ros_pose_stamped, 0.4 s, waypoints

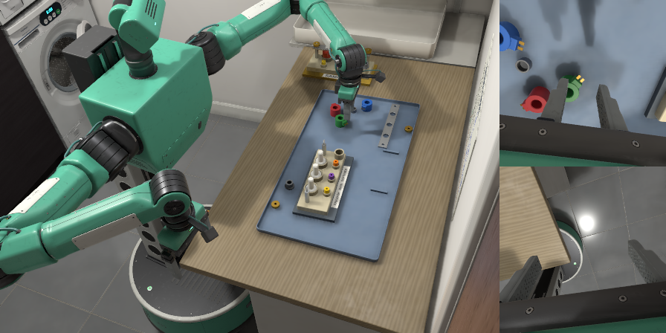R 440 -372 246, 0 0 -100, 0 -100 0, 110. L 511 383 81, 0 -1 -100, 14 -99 1, 36. Base. Camera 956 -796 1161, -42 56 -72, 86 49 -12
right_pose: {position: {x: 0.4396, y: -0.3717, z: 0.2457}, orientation: {x: -1.000, y: 0.000, z: 0.001, w: 0.001}}
right_gripper: {position: 0.1100}
left_pose: {position: {x: 0.5108, y: 0.3827, z: 0.0808}, orientation: {x: 0.998, y: 0.068, z: 0.002, w: 0.007}}
left_gripper: {position: 0.0363}
base: {forward: 0.0000, left: 0.0000, turn_left: 0.000}

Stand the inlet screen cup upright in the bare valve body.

right_pose: {position: {x: 0.4398, y: -0.3713, z: 0.2461}, orientation: {x: -1.000, y: 0.000, z: 0.000, w: 0.000}}
left_pose: {position: {x: 0.4938, y: 0.4668, z: 0.0594}, orientation: {x: 0.998, y: 0.068, z: 0.000, w: 0.003}}
base: {forward: 0.0000, left: 0.0001, turn_left: 0.000}
